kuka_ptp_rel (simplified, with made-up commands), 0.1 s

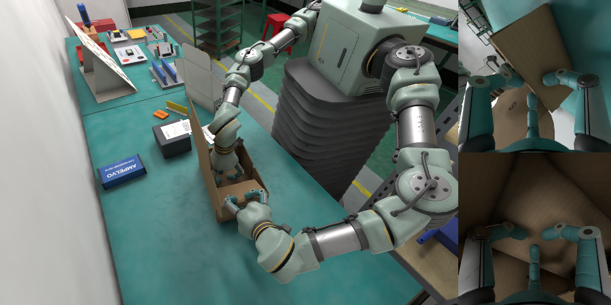R joints 76 -19 -95 43 -128 95 117, 515 165 -2, 1 0 -100, -14 99 0, 26, tips 0 -22 128, 18 10 128, -17 10 129. L joints 70 60 -93 67 -51 83 49, 503 313 75, 4 -86 -50, 0 50 -86, 33, tips 0 23 132, 19 -17 132, -19 -16 132. Torso joints 332. Base. Camera 648 645 655, -21 -66 -72, -96 27 3

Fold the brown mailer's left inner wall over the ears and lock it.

R: PTP_REL {A1 -0.01, A2 -0.04, A3 0.00, A4 -0.12, A5 0.02, A6 -0.01, A7 -0.07}
R: GRIP(34.8)
L: PTP_REL {A1 -0.22, A2 -0.07, A3 0.02, A4 -0.25, A5 0.03, A6 0.09, A7 -0.30}
L: GRIP(30.9)
L: SET_index({index_x 0.9, index_y 1.2, index_z -0.1})
